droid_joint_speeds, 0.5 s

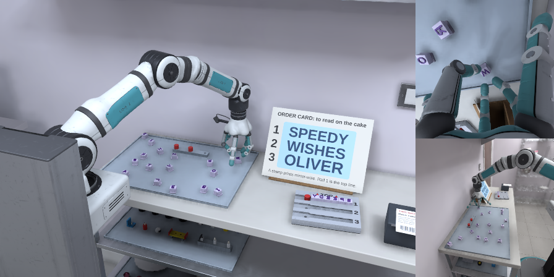R joints 22 60 60 0 59 44, 707 -256 51, 0 0 -100, 41 -91 0, 32, tips 0 -24 146, 108 -35 134, 14 19 147, -14 19 146, -112 -36 129. Torso joints 750. Base. Camera -716 -707 860, 83 34 -45, 37 -93 -2

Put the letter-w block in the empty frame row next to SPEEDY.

[0.00, 0.01, -0.01, 0.01, 0.00, 0.01, 0.80, 0.000, 0.000, 0.000, 0.000, 0.000, 0.000, 0.000, 0.000, 0.000, 0.000, 0.000, 0.000, 0.000, 0.000, 0.000, 0.000, 0.000, 0.000, 0.000]
